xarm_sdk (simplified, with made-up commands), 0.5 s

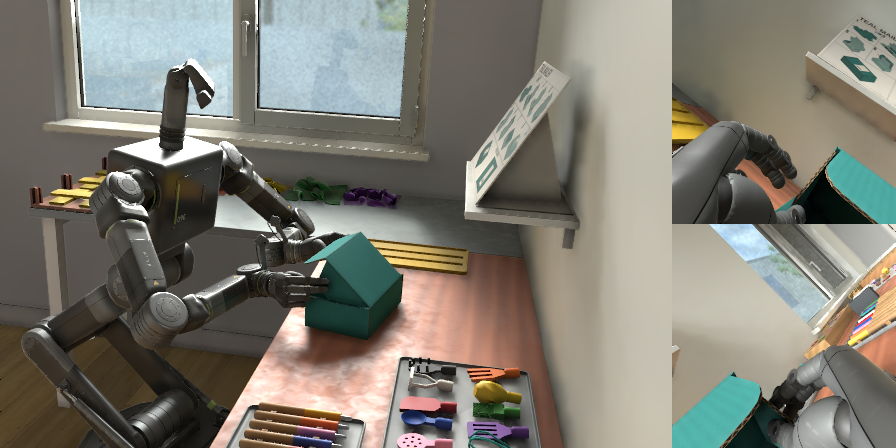R 534 -112 108, 97 25 4, 23 -94 26, 2, tips 15 39 124, 24 56 126, 6 55 123, -10 43 56, -22 42 51. L 498 120 105, 90 -43 -5, -42 -84 -34, 24, tips 15 -28 124, 24 -67 125, 7 -66 125, -10 -40 63, -21 -39 56. Base. Camera 1130 -1482 731, -37 88 -30, 92 40 4
right.set_servo_cartesian([534.0, -112.2, 108.2, 80.6, -75.0, 113.6])
right.set_gripper_position(15)
right.move_thumb(15.0, 38.6, 123.9)
right.move_index(24.0, 55.7, 126.0)
right.move_middle(6.1, 54.9, 123.5)
right.move_ring(-10.3, 42.8, 55.9)
right.move_little(-22.2, 42.1, 51.3)
left.set_servo_cartesian([498.0, 120.2, 105.2, -98.6, -70.0, -107.1])
left.set_gripper_position(208)
left.move_thumb(15.4, -28.3, 124.1)
left.move_index(23.9, -67.3, 124.9)
left.move_middle(6.6, -66.3, 125.2)
left.move_ring(-9.7, -40.4, 62.8)
left.move_little(-21.5, -39.3, 56.1)
base.move(0.0, 0.0, 0.0)

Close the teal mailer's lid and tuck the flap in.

right.set_servo_cartesian([534.3, -111.3, 106.6, 81.7, -74.8, 112.6])
right.set_gripper_position(0)
right.move_thumb(13.0, 43.2, 122.4)
right.move_index(22.3, 48.6, 123.2)
right.move_middle(6.1, 54.5, 123.5)
right.move_ring(-10.3, 42.8, 56.9)
right.move_little(-21.3, 41.1, 51.3)
left.set_servo_cartesian([502.5, 144.5, 113.3, -123.7, -65.7, -103.5])
left.set_gripper_position(212)
left.move_thumb(15.3, -28.0, 124.1)
left.move_index(23.8, -67.0, 124.9)
left.move_middle(6.6, -66.7, 124.8)
left.move_ring(-9.7, -40.2, 65.7)
left.move_little(-21.5, -39.3, 59.4)
base.move(0.1, -0.1, 0.0)
